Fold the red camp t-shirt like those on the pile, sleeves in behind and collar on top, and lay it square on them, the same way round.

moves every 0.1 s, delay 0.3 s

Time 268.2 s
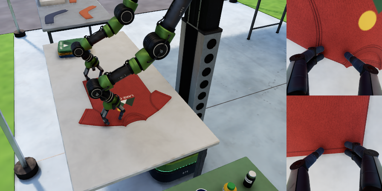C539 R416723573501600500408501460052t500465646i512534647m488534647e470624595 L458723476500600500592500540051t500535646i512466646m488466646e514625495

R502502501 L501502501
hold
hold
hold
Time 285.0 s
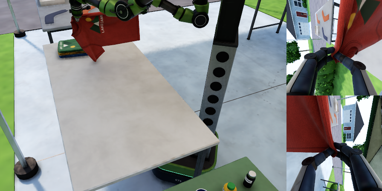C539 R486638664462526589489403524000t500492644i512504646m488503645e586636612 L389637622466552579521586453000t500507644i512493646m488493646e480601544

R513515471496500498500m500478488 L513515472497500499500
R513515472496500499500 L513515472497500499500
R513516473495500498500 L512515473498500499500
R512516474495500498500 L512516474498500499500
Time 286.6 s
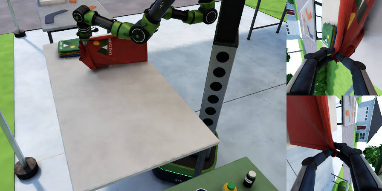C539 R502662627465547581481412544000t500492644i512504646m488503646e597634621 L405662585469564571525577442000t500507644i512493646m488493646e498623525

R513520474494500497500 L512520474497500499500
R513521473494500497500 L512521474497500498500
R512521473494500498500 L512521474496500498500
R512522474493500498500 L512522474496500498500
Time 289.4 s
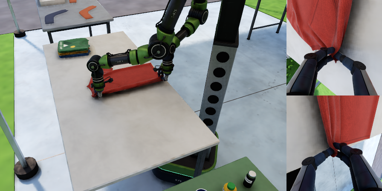C539 R527718569480586546465450579000t500492644i512504646m488503645e584636622 L430718527480585548534552422000t500507644i512493646m488494646e517633509

R503505496 L503504495
R502503497499500500500 L503502497499500500500
hold
hold
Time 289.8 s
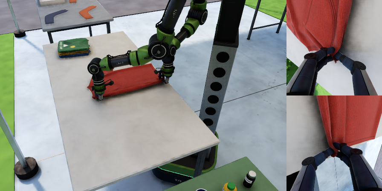C539 R528721566481588544465452581000t500492644i512504646m488503645e583636621 L431721525480586546534551421000t500507644i512493646m488494646e517633509

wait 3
R502500501
hold
hold
R501500501
hold
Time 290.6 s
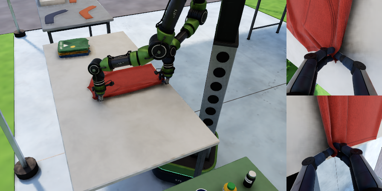C539 R528721566481588543465453581000t500492644i512504646m488503646e583636621 L431721524480587546534550420000t500507644i512494646m488494646e517633508

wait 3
Rt500523486i500480488m500482490 Lt500476485i500519490m500519490
Rt500509494i500495495m500497496 Lt500491494i500505496m500505496
Rt500491500i500512499m500514500 Lt500509500i500489500m500489500
Rt500484502i500518500m500519501 Lt500516501i500484501m500484501
Rt500481503i500520501m500520502 Lt500518502i500483501m500483501
Rt500488502i500513501m500513501 L501500500i500489501m500489501
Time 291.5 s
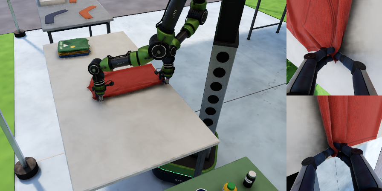C539 R528721566481588543465453581000t500492643i512505646m488504645e583636621 L431721524480587546534550420000t500508644i512493645m488493645e517633508

Rt500496501i500505501m500505501 Lt500505500i500496500m500496500
Lt500501500
Rt500498501i500499500m500499500
hold
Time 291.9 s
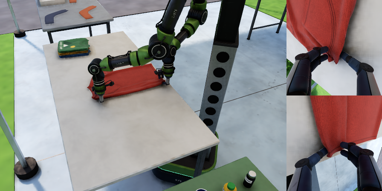C539 R528721566481588543465453581030t500477645i512524646m488524646e583636621 L431721524480587546534550420030t500524645i512476646m488477646e517633508

Lt500501501
hold
Rt500497501
hold
R501500499 L501500500
R502500498 L502499498t500502501
R503499495t500496501 L503498495
R505498491 L504497492
R505496489 L505496489
R506495488 L506494488
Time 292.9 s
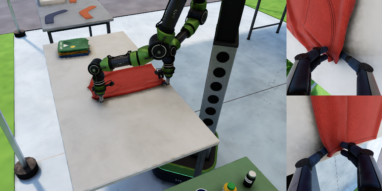C539 R529721566481588543465453581029t500477645i512523646m488523647e582636621 L432721524480587546534550420030t500523646i512476646m488476646e518633508

R506492488t500499500 L506491487501500500500t500500499
R506489487501500500500t500502499 L507488486t500499499
R506486488502500500500 L507486486502500500500
R505483489502500501500 L507483487502500501500
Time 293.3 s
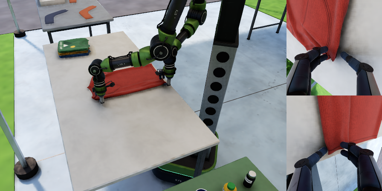C539 R530720563481588543465453581033t500474646i512523646m488523647e581637620 L433720520480587546534550420031t500525646i512476646m488476646e519634507

R504481492502501501500 L506481489503499501500
R502479496502502501500t500501500 L505479492503497501500
R500478500502504500500 L504477494503496502500
R498477503502506500500 L504476496503495502500
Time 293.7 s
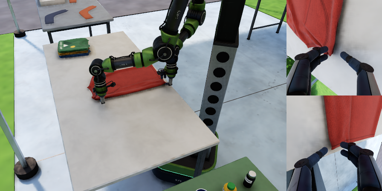C539 R532716558481587545465451580031t500475645i512523646m488523647e580637619 L435716515480586548534552421031t500524645i512476646m488476646e523635506

R496475505502507500500 L505475496504493502500
R494473507502508501500 L505473497504492502500
R492471509501509501500 L506471498504491502500
R491470512501510500500 L505469498504491503500
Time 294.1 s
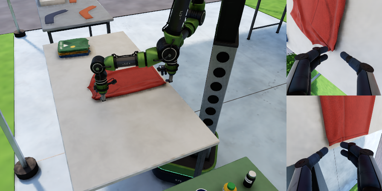C539 R532707558483586548469449581030t500476645i512523646m488523647e580637618 L437707512475583550537556425030t500524645i512476646m488476646e529636506

R489468515501510500500 L505468499504490503500
R488466517501510500500 L505466500504490503500
R487466519501510500500 L506466500504490502500
R486467520501509500500 L505467500504491502500
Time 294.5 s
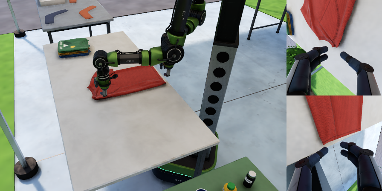C539 R529697561488586550479448583030t500476645i512523646m488523647e580637619 L438697511467580551543560433030t500524645i512476646m488476646e535637506

R487470519501508501500 L505470500503492502500
R488473517501507501500 L504473501503493502500
R491478515501505501500 L504478501502495502500
R493483512501504500500 L503483501502497501500
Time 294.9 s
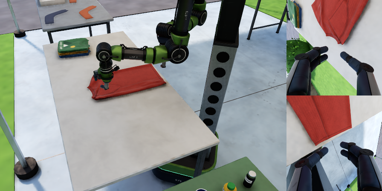C539 R524686567494586551488448585030t500476645i512523646m488523647e581637618 L439686511460577550548564440030t500524645i512476646m488476646e538637506

R495489508 L503489501501498501500
L502494501
hold
hold
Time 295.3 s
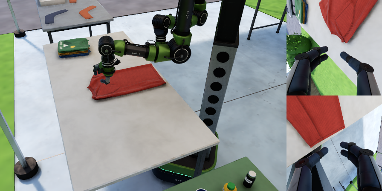C539 R520677573497585552494448585030t500476645i512523646m488523647e581637617 L440677512455575549551567446030t500524645i512476646m488476646e541637507

L501499500
hold
B501498503
B502490514
B504480528
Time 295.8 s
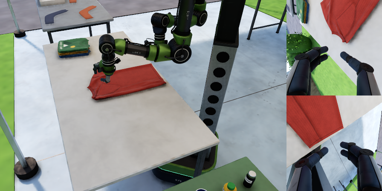C539 R519677573497585553495447585030t500476645i512523646m488523647e581637617 L440677512454574549551567446030t500524645i512476646m488476646e541637507

B506470542
B509462554
B511456563
B512452569
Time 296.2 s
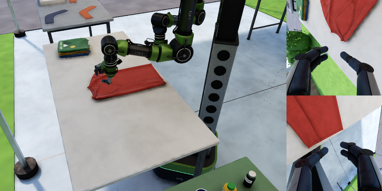C539 R519677575494585553490447584030t500476645i512523646m488523647e579637622 L443677508451574546554567450030t500524645i512476646m488476646e544637509

B513450572
B513451571
B512454567
B510459560
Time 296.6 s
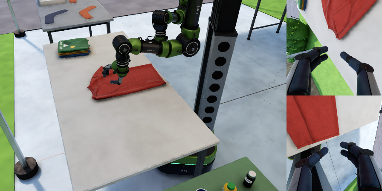C539 R516677585483585550471447580030t500476645i512523646m488523647e562637644 L457676504442574534564567463030t500524645i512476646m488476646e555637527

R501499500 B509465550
B506474537
B503484523
B501494510
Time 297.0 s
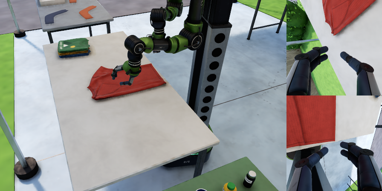C539 R512677591475585546458447574030t500476645i512523646m488523647e550637656 L467676501437574524569567474030t500524645i512476646m488476646e560637539

hold
hold
hold
hold
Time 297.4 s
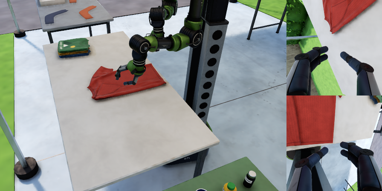C539 R510676594472585544454448572030t500476645i512523646m488523647e542637661 L471676501436574520571567478030t500524645i512476646m488476646e562637545

hold
hold
R501504501e500505500 L501504501e500505500
R502511500e500512500 L502511500e500512500
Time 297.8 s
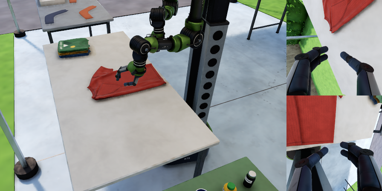C539 R510676593472585545454447571030t500476645i512523646m488523647e543637661 L471677500436574520571567478030t500524645i512476646m488476646e562637545

R502520500e500520500 L502520500e500520500
R501527500e500524501 L501526500e500524500
R500531501e500525501 L500531501e501525500
R500529502e500525501 L500529501e501525500
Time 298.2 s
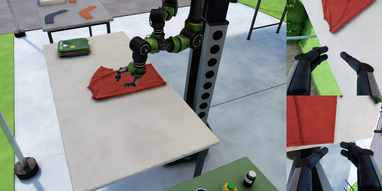C539 R510680593472585545454447571030t500476645i512523646m488523647e542640661 L471680500436574520571567478030t500524645i512476646m488476646e562640545

R501526501e500525501 L501525502e501525500
R501524501e500525500 L501522501e500525500
R501524500e500525500 L502523501e500525500
R501524501e500525500 L501524500e500525500
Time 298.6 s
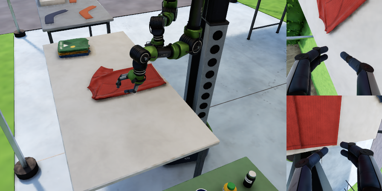C539 R510689593472585545454447571030t500476645i512523646m488523647e543647661 L471690500436574520571567478030t500524645i512476646m488476646e562647545

R501524501e500525500 L501524500e500525500
R501522501e500525500 L500522501e499525500
R501518501e500525499 L501517501e499525499
R501511501e500517499 L501510501e499517499
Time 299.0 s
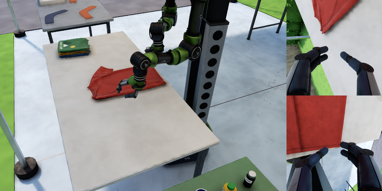C539 R510698593472585545454447571030t500476645i512523646m488523647e543656661 L471699500436574520571567478030t500524645i512476646m488476646e562656545

R501504500
hold
hold
hold
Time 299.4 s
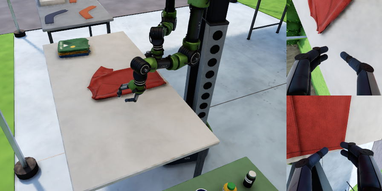C539 R510704593472585545454447571030t500476645i512523646m488523647e543664661 L471704500436574520571567478030t500524645i512476646m488476646e562664545

R500500502t500502500i500498500m500498500 L500500503500498500500
R500500504499500500500t500503499 L500499504500497500500
R500500507498501499500t500511497i500492498m500491498 L499499507500494500500
R500501508497501499500t500503499i500498499m500497499 L499499510500492500500
R500501510496501498500t500510497i500492498m500492498 L498499514500489500500
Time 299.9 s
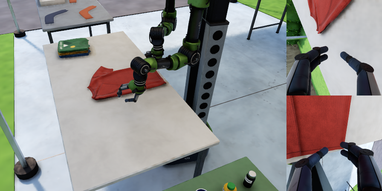C539 R510704593472585545454447571030t500476645i512523646m488523647e542665661 L471704500436574520571567478030t500524645i512476646m488476646e562665545

R500501512496501498500t500496502i500502501m500502501 L497499517500488499500
R499502514495502498500 L495500520500486499500
R499503515495502497500 L494500522500485500500
R499502514495502497500 L494500524500484500500
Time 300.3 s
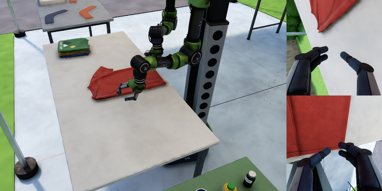C539 R510704595474587542454450573017t500483643i512518645m488518645e544664664 L470704503435574514573567485030t500524645i512476646m488476646e564665547

R499502514495502497500 L493500525500483499500
R499502514495502497500 L491499526500483499500
R499502513494502497500 L490500527500483499500
R499502513494502498500 L490500528500482499500
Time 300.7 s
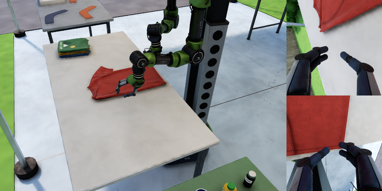C539 R509705600478590538454456577023t500480645i512520646m488519646e547663670 L468705510434575501575566499030t500524645i512476646m488476646e567665549

R499502512494502498500 L490500529501482498500
R499503512495502498500 L489500530501481497500
R499502512495502497500 L487501532502481497500
R500503511495501497500 L486502534502480497500
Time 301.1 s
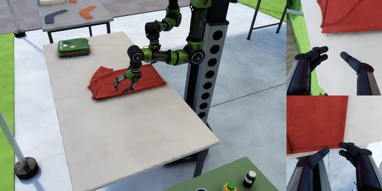C539 R509706604482593532454464581023t500479645i512520646m488519646e552662675 L464705519436576487575565515030t500524645i512476646m488476646e568665548

R500503511495501497500 L486503536503480496500
R500503510495502498500 L485503538503479496500
R500502509495502498500 L484503539503479495500
R500502509495502498500 L483503539504479495500
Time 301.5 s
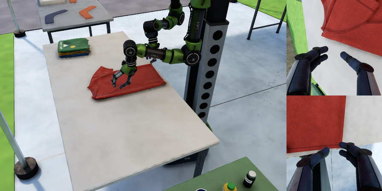C539 R508707608486596526455471584023t500479645i512520646m488519646e557660678 L460705530444578473571562533030t500524645i512476646m488476646e563665547

R500503509495502498500 L483503539505479495500
R500503508495502498500 L483503538506479495500
R500503507496501498500 L484503538507479495500
R500503506496501498500 L484503537507479495500
